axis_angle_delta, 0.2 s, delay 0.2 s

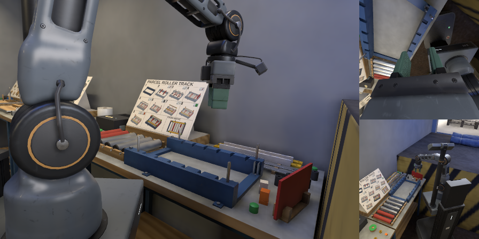R 363 217 255, 0 0 -100, -2 -100 0, 44. Base. Camera 240 -331 299, 5 98 -17, 100 -4 6

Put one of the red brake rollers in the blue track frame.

position: 0.0 0.0 0.0
base: 2.3 0.3 14.7
